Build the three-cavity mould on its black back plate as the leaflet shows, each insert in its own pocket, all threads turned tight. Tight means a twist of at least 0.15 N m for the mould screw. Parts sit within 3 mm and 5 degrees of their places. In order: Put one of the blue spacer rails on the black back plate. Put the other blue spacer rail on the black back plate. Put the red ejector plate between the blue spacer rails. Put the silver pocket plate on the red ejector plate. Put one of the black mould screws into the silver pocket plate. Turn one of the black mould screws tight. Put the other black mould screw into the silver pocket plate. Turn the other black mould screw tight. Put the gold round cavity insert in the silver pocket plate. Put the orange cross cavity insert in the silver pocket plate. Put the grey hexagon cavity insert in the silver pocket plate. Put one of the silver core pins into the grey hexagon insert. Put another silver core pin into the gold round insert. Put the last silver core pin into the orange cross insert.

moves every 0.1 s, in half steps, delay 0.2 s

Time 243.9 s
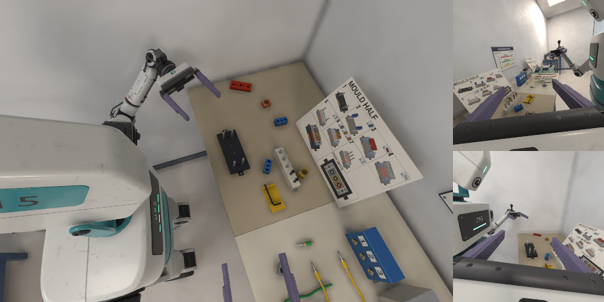C565 R518640245484507599599508515128e486696170 L484650359568507427427501432128e393695375

hold
L508504502496500502500
L522508504494500506500
L541516505490500512500
L561526504485498519500
L580534501484498525500
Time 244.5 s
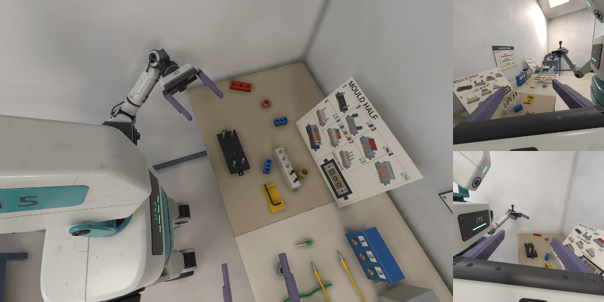C565 R518640245484507599599508515128e486696170 L489652360567507426427495432128e395694377

L593540496484500529500
L598544488486500533500
L599546481488498533500
L594548477493496533500
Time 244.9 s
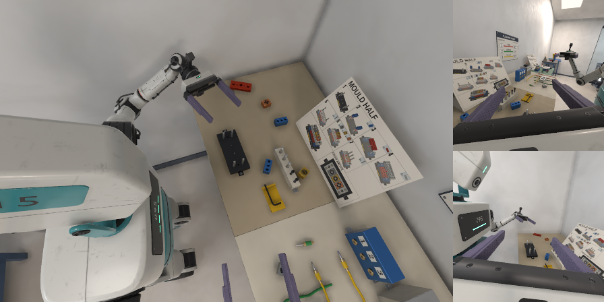C565 R518640245484507599599508515128e486696170 L508660359565512425430471435128e402687387

L587548476497496533500
L581548477500494534500
L577550479504492532500
L574550481507492530500e579490508
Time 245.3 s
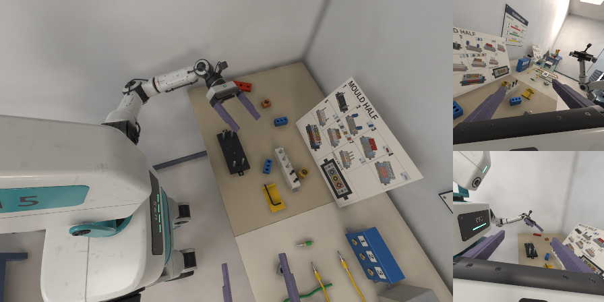C565 R518640245484507599599508515128e486696170 L530672352560529426443450435128e414674397

L573552484512490532500e586510495
L572558486515486533500e587506490
L565556495519484531500
L558554503521484527500
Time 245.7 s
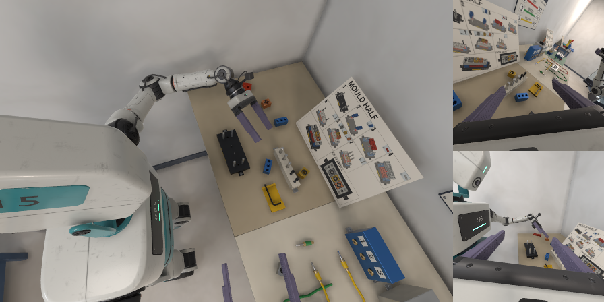C565 R518640245484507598599508515128e486696170 L544683350557547432459445427128e433673397

L553552515524482524500
L550548526526480523500
L544542536526478520500
L538538546527478517460
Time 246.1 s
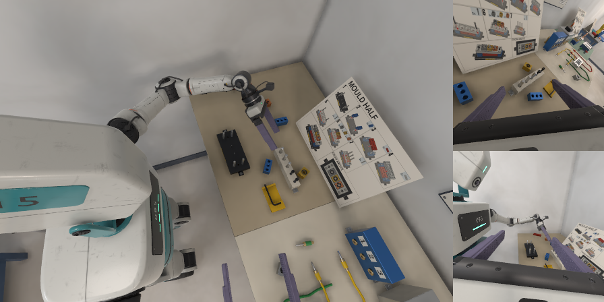C565 R518640245484507599599508515128e486696170 L557696353553570452482454413128e448671394

L534534555528478514460
L531528563529476512460
L528520569529476507500
L523514576529476507500
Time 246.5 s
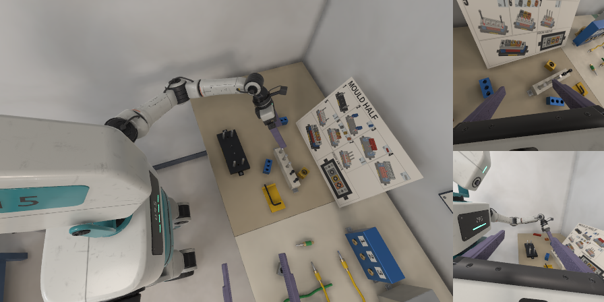C565 R518640245484507599599508515128e486696170 L564702364551582474499470404128e457668391

L519510583530476505460
L517506584529476503460
L513508570523480501500
L509510552518486500500
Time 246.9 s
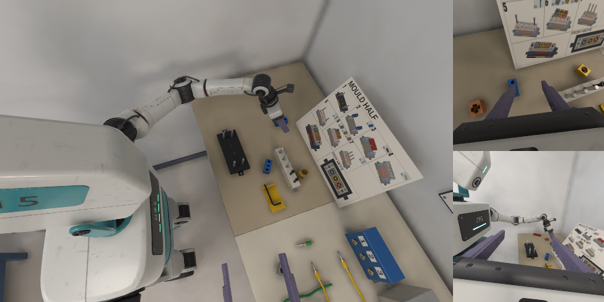C565 R518640245484507599599508515128e486696170 L568705382550586502518492402051e462665389

L503512528
L500512509
L499510503
hold
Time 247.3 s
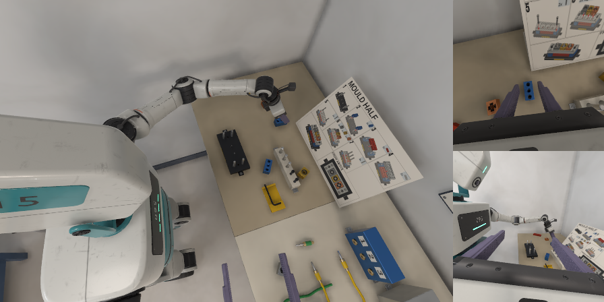C565 R518640245484507598599508515128e486696170 L569707389550586512524500403050e463665389

hold
hold
L499508498
L498516501502498499500
L498520501
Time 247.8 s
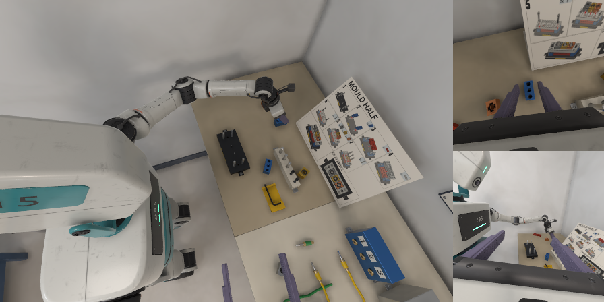C565 R518640245484507598599508515128e486696170 L569708389550586512524500403050e462665389

L500520500
L500532500
L500542500500500500465
L500532500
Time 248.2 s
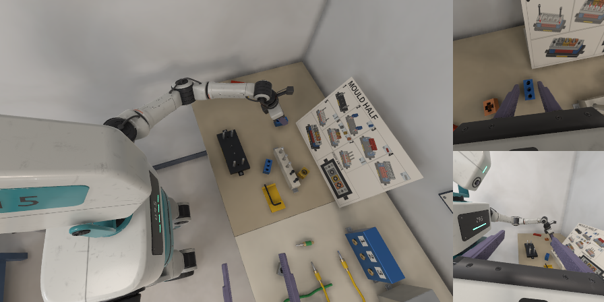C565 R518640245484507598599508515128e486696170 L569712389550585513525500403050e462667388

L500516500
hold
hold
hold
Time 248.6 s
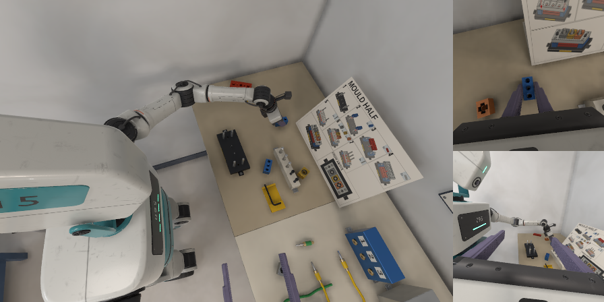C565 R518640245484507598599508515128e486696170 L569718389550585513525500403028e461669388

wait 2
L499486498
L498468496
L489448488
L474442473
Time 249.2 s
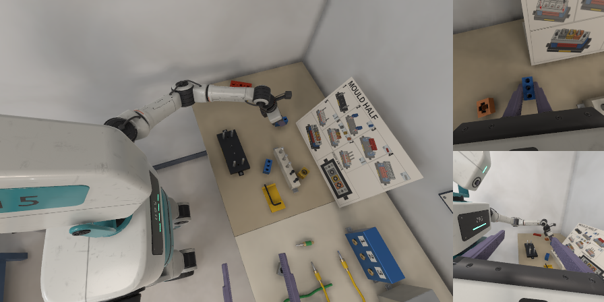C565 R518640245484507598599508515128e486696170 L569714388550586513525500403028e461668388

L458444455500498500500
L445452439500496500500
L438464431
L436472430499498503500
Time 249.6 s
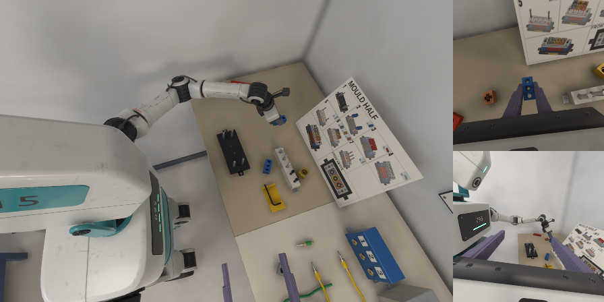C565 R518640245484507598598508515128e486696170 L560703379550585514527501404028e457665392

L432478428499498503500
L431484426498498501500
L431488426498496501500
L431490426
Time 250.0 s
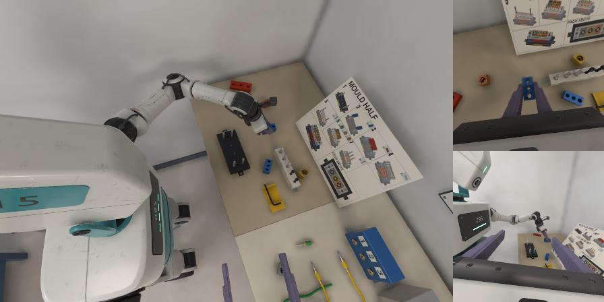C565 R518640245484507598598508515128e486696170 L543698362550585515529500404028e453665394

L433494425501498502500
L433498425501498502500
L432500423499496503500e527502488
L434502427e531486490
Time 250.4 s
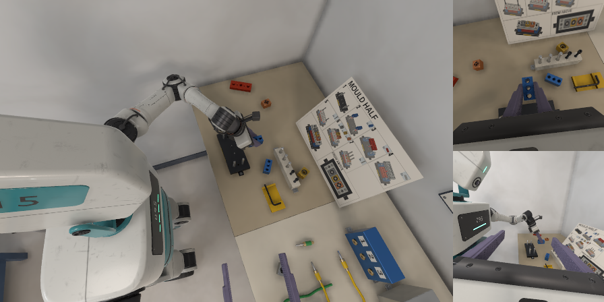C565 R518640245484507598598508515128e486696170 L530696348550585517530501405028e455666393

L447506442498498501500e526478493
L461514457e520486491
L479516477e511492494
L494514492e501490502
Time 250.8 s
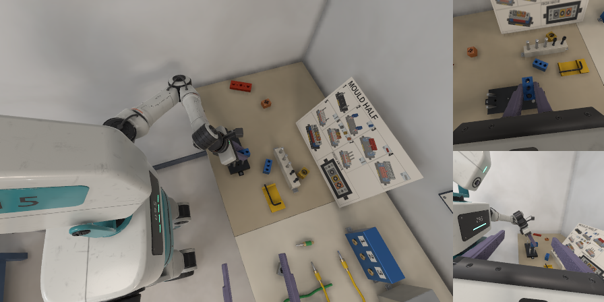C565 R518640245484507598599508515128e486696170 L518698335549585517532500405028e460663391

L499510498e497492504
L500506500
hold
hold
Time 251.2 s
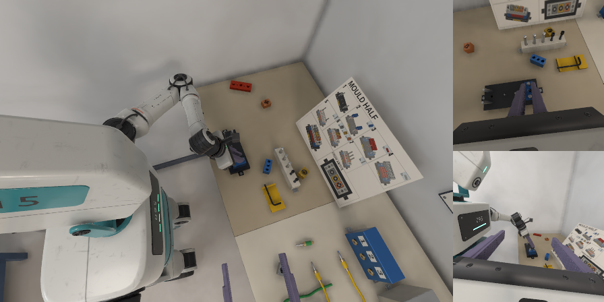C565 R518640245484507598599508515128e486696170 L517700334549585517532500405015e460662391

L500504500500500500527
L500508500
L499514503
L499516503
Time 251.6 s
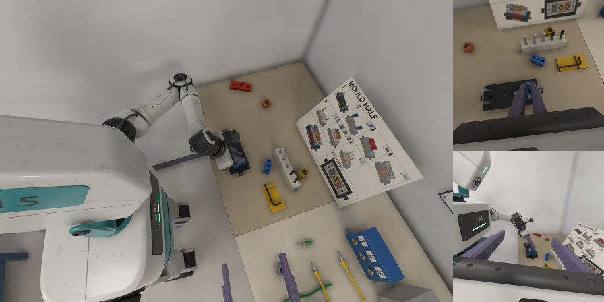C565 R518640245484507598599508515128e486696170 L517701334549585517532500405025e460662391

L500518500
L500518500
L500518500
L499518498
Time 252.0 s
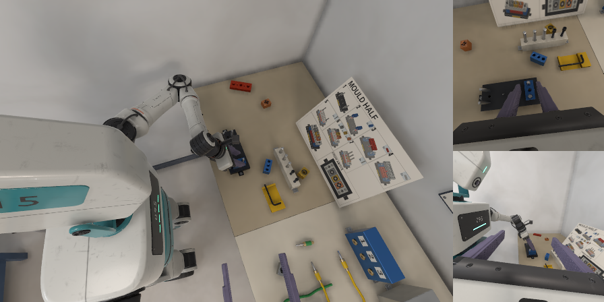C565 R518640245484507598599508515128e486696170 L517705335549585517532500405042e458664392

L500522500498500501500
L500526500
L500528500
L500526500500500500473
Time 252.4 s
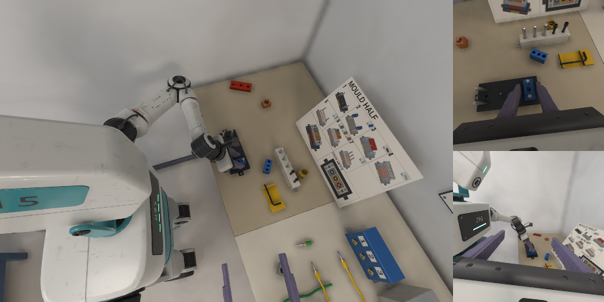C565 R518640245484507598599508515128e486696170 L517710334549586516532500405042e456666392

L500518500
L500510500
hold
hold
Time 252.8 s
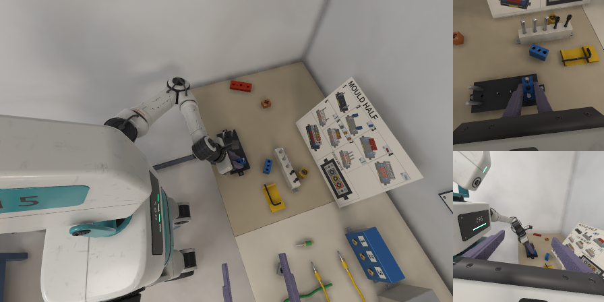C565 R518640245484507598599508515128e486696170 L517714334549586516532500405028e455668392

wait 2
L500506500
L500508500
L500512500
L500516500
L500518500
L501502502
hold
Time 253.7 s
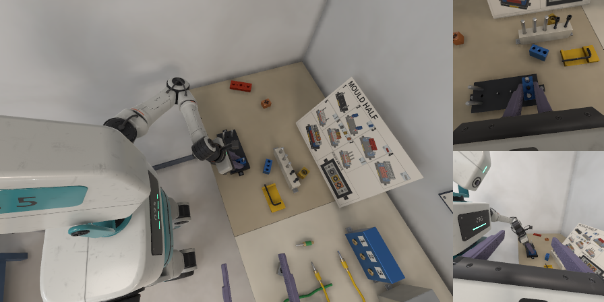C565 R518640245484507599599508515128e486696170 L517714334549585516532500405028e455668392

hold
hold
hold
hold
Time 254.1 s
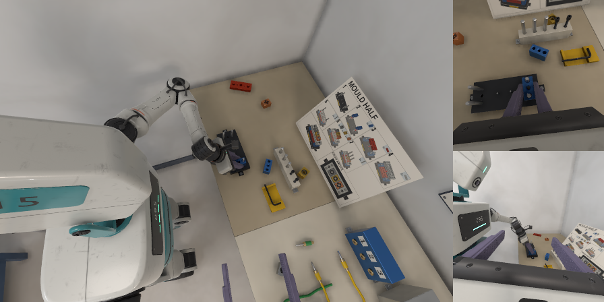C565 R518640245484507598599508515128e486696170 L517714334549586516532500405028e455668392

L500502500500500500510
L500500500
hold
hold
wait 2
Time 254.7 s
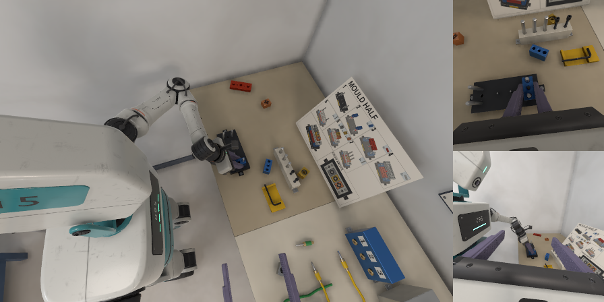C565 R518640245484507598599508515128e486696170 L517714334549586516532500405038e455668392

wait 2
L500484500
L500464500
L502444499
L506436499501504502540
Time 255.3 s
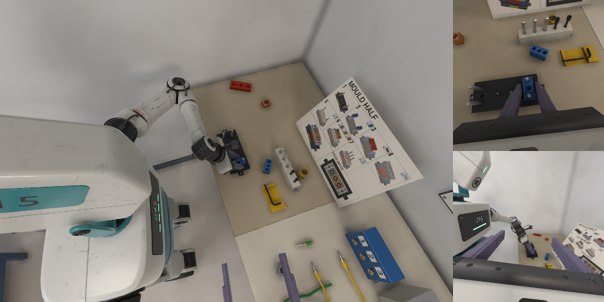C565 R518640245484507598599508515128e486696170 L517710335549586516532500405038e456666392

L526452498501514502540
L548478497499524503540
L560492498499532503540
L563498496498536501540
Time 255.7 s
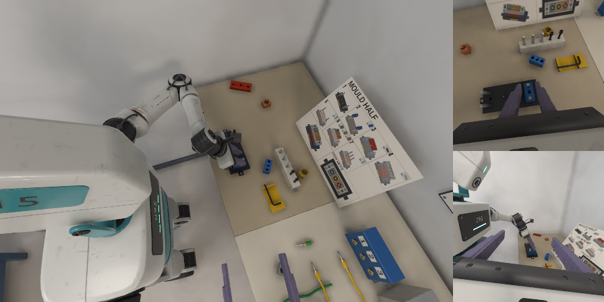C565 R518640245484507599599508515128e486696170 L521700334549586513525500403038e459662392

L567502494500536500522
L567506494501536502500
L567512494499538503500
L563518496498536501500
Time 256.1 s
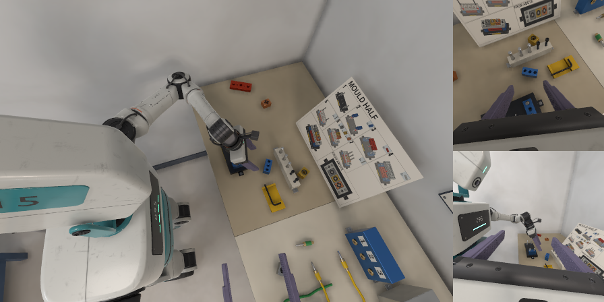C565 R518640245484507599599508515128e486696170 L537700333549587498495500400080e460661391

L550526496500528500500
L532532496500518500500
L515528499499510498500
L504518500
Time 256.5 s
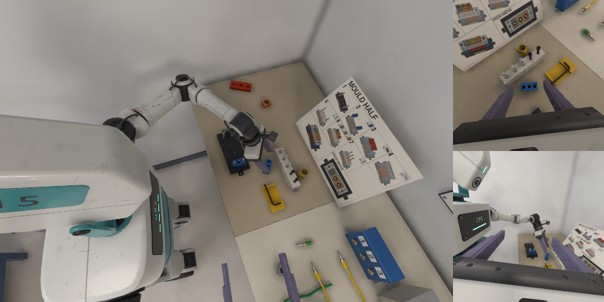C565 R518640245484507599599508515128e486696170 L548704332546588488475500403080e463663389

L500508500
L499504498
hold
hold
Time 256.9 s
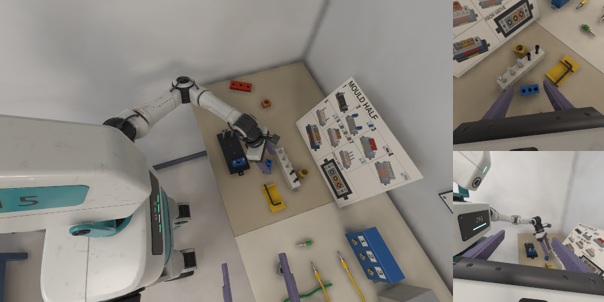C565 R518640245484507598599508515128e486696170 L549708332546588486472500404080e462664389

hold
L500508500
L498516501501498502500
L498518501
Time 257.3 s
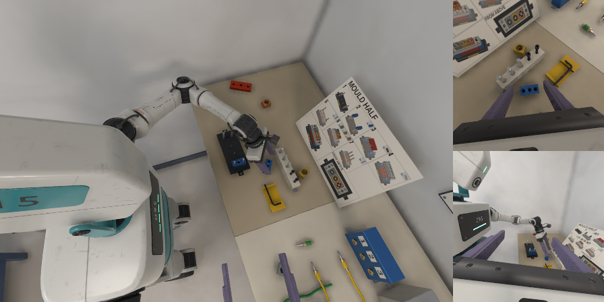C565 R518640245484507598599508515128e486696170 L549708331546588486472500404080e462664389

L500520500
L500532500
L500542500499500498465
L500532500
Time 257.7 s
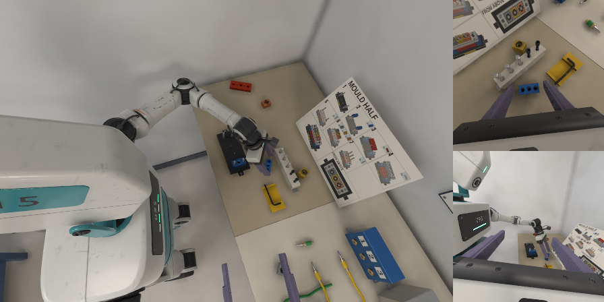C565 R518640245484507598599508515128e486696170 L549714332546588487473500404080e462666389

L498514501
L501504502
hold
hold
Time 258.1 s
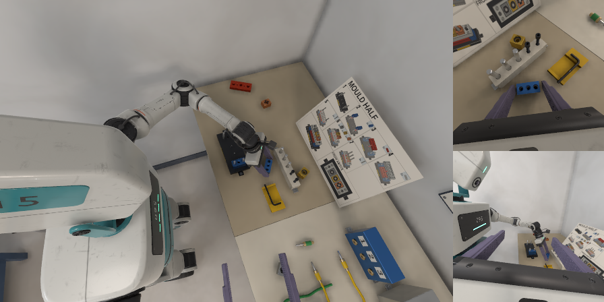C565 R518640245484507598599508515128e486696170 L549718332546588487473500404058e460668389

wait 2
L500484500
L498468501500496500500e506480503
L492454506500486500500
L482452514500478500500
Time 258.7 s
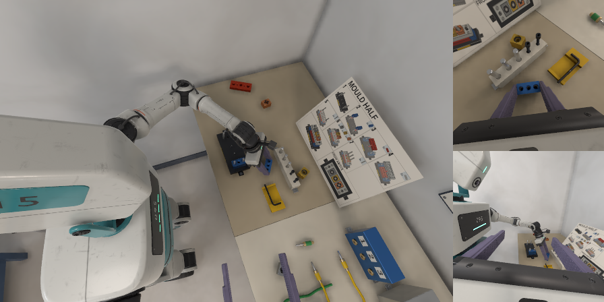C565 R518640245484507598599508515128e486696170 L549716332546588487473500404058e461666389

L478458518500470500500
L475466520501466502500
L475474520501464502500
L475478520500462500500
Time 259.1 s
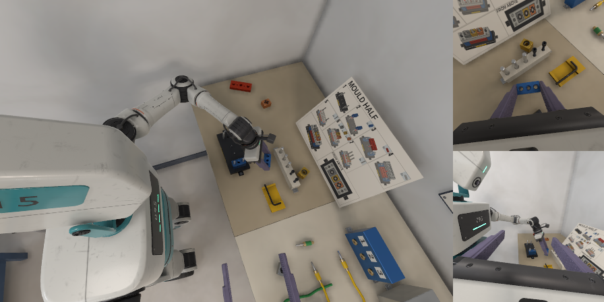C565 R518640245484507598599508515128e486696170 L545707335548588496492500400058e461663390

L476482522502462499500
L474484523500464500500
L473486521500464500500
L473488521501464502500
